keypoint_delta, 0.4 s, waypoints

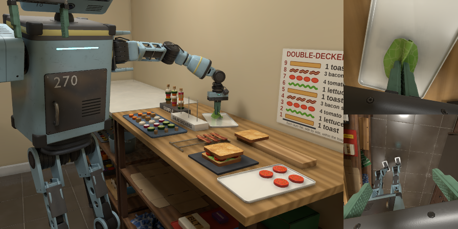R -327 -10 782, 0 100 0, -68 0 -73, 110. L 260 423 1660, 0 100 -1, -99 0 -16, 3. Base. Camera 457, 0 25 97, 100 0 0

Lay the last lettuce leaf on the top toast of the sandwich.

R499500500 L494441443495499501503499504
